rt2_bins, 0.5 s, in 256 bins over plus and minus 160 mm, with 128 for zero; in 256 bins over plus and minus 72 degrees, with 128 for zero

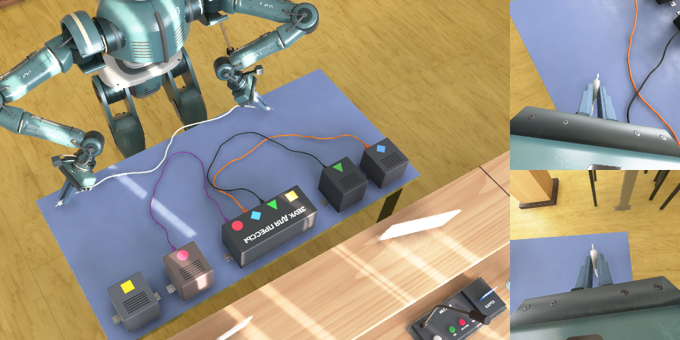R 327 -452 46, 11 -63 -77, -98 -18 1, 10. L 325 264 48, 40 50 -77, 77 -64 -1, 10. Base. Camera 1434 -545 1639, -46 33 -82, 53 84 4

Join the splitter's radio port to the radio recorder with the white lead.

0 196 136 146 128 129 174 255 194 90 146 128 128 99 255 128 128 128
